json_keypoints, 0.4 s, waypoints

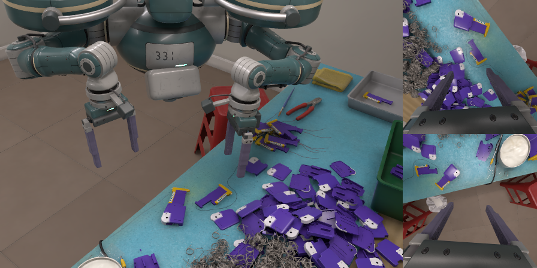R 377 -142 182, 3 8 -100, 44 -89 -6, 80. L 374 133 137, 6 -5 -100, -99 -12 -6, 80. Camera 1113 -92 779, -79 15 -59, 15 99 5
{"right": {"points": [373.3, -151.9, 301.9, 354.6, -97.4, 185.4, 398.9, -186.8, 179.4]}, "left": {"points": [366.4, 138.7, 257.1, 324.5, 126.6, 134.6, 423.6, 138.5, 140.3]}}

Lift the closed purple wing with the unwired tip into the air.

{"right": {"points": [372.6, -151.6, 268.6, 353.6, -96.8, 152.2, 398.7, -185.8, 145.9]}, "left": {"points": [366.7, 138.2, 224.0, 324.9, 126.0, 101.5, 424.0, 137.9, 107.3]}}
